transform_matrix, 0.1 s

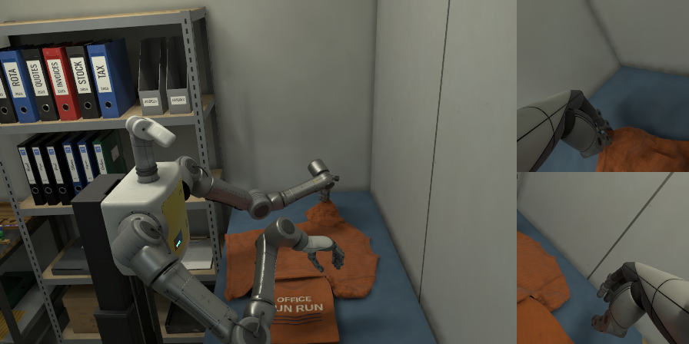R 605 22 223, 24 8 -97, 92 30 26, 32, tips 15 27 134, 25 75 135, 6 75 135, -11 75 131. L 633 724 107, 0 0 -100, -20 -98 0, 0, tips 17 -41 133, 26 -53 135, 5 -48 134, -11 -51 132. Base. Camera 544 -1156 1077, -11 91 -40, 99 9 -7
right matrix: -0.314 0.918 0.244 0.605 0.950 0.303 0.082 0.022 0.001 0.258 -0.966 0.223; gripper: 0.032; thumb: 0.015 0.027 0.134; index: 0.025 0.075 0.135; middle: 0.006 0.075 0.135; ring: -0.011 0.075 0.131
left matrix: 0.980 -0.201 0.003 0.633 -0.201 -0.980 0.000 0.724 0.003 -0.001 -1.000 0.107; gripper: 0.000; thumb: 0.017 -0.041 0.133; index: 0.026 -0.053 0.135; middle: 0.005 -0.048 0.134; ring: -0.011 -0.051 0.132
base: 0.000 0.000 0.000

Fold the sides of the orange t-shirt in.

right matrix: -0.314 0.918 0.244 0.604 0.949 0.303 0.082 0.022 0.001 0.257 -0.966 0.223; thumb: 0.014 0.026 0.134
left matrix: 0.979 -0.202 -0.001 0.638 -0.202 -0.979 -0.004 0.700 0.000 0.004 -1.000 0.130; thumb: 0.022 -0.077 0.114; index: 0.019 -0.030 0.123; middle: 0.006 -0.039 0.129
